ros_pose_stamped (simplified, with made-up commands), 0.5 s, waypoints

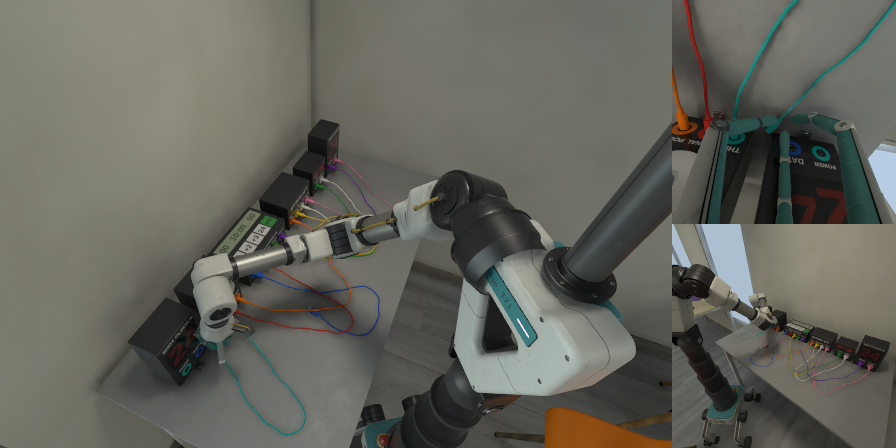R 559 -285 45, 16 -10 -98, 79 62 7, 22, tips 0 -19 200, 16 9 200, -12 8 199. Base. Camera 370 202 1029, -17 -66 -73, -98 21 4
pose: {position: {x: 0.5589, y: -0.2854, z: 0.0449}, orientation: {x: 0.439, y: 0.894, z: -0.009, w: 0.095}}
gripper: {position: 0.0222}
thumb: {thumb_x: 0.0000, thumb_y: -0.0190, thumb_z: 0.1999}
index: {index_x: 0.0163, index_y: 0.0091, index_z: 0.1996}
middle: {middle_x: -0.0123, middle_y: 0.0084, middle_z: 0.1991}
base: {forward: 0.0000, left: 0.0000, turn_left: 0.000}

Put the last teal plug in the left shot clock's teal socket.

pose: {position: {x: 0.5666, y: -0.2917, z: 0.0134}, orientation: {x: 0.442, y: 0.893, z: -0.012, w: 0.086}}
gripper: {position: 0.0109}
thumb: {thumb_x: 0.0000, thumb_y: -0.0124, thumb_z: 0.1999}
index: {index_x: 0.0110, index_y: 0.0070, index_z: 0.1996}
middle: {middle_x: -0.0073, middle_y: 0.0042, middle_z: 0.2000}
base: {forward: 0.0001, left: 0.0000, turn_left: 0.000}
